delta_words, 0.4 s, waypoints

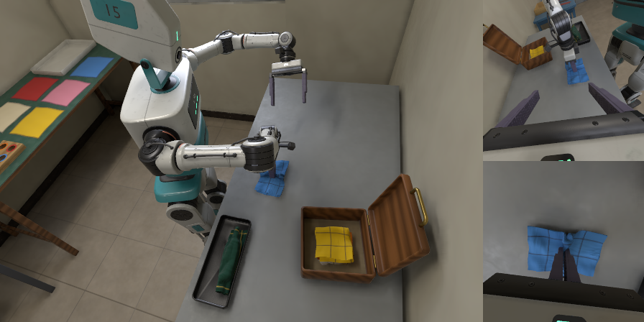R -13 1033 739, 0 100 0, -32 0 -95, 3. L 81 824 965, -8 64 -76, -94 20 26, 126. Base. Camera 1052, -11 77 62, 99 15 0

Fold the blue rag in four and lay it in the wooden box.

R right 1 up 24 near 1 tipaway 0 close 3 L right 0 B500500500
